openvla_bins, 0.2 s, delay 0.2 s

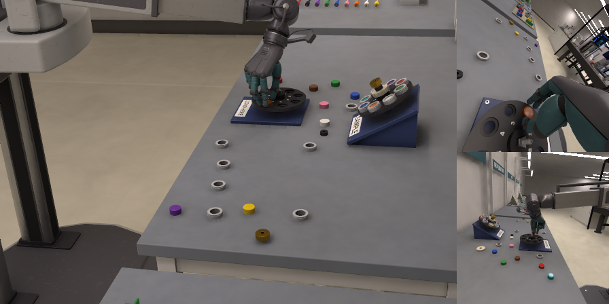R 101 -139 1963, 6 89 45, -63 38 -67, 26, tips 15 26 122, 24 66 123, 6 67 123, -8 30 72, -17 31 64. Base. Camera 831, -7 -89 -45

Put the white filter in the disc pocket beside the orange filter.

162 126 115 128 107 117 90 128 128 128 128 128 128 128 128 128 127 129 130 128 129 129 128 128 128
